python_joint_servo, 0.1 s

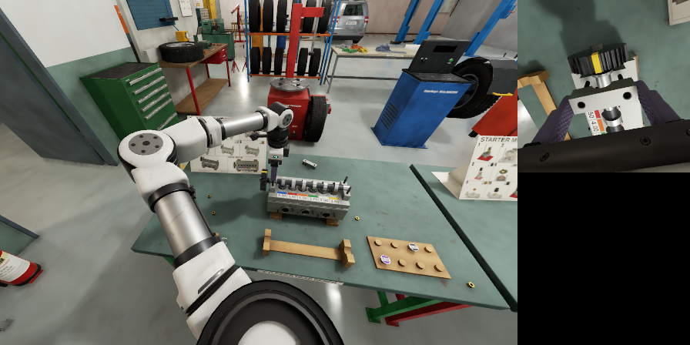R joints -52 107 93 99 74 85 44, 754 21 1015, 0 1 -100, 100 1 0, 80. Torso joints 682. Base. Camera 251 12 1477, 71 10 -69, 14 -99 0
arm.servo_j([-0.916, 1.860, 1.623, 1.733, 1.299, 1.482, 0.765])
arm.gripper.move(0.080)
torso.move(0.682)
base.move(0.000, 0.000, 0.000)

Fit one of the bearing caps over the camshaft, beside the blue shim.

arm.servo_j([-0.915, 1.852, 1.631, 1.736, 1.308, 1.473, 0.762])
arm.gripper.move(0.070)
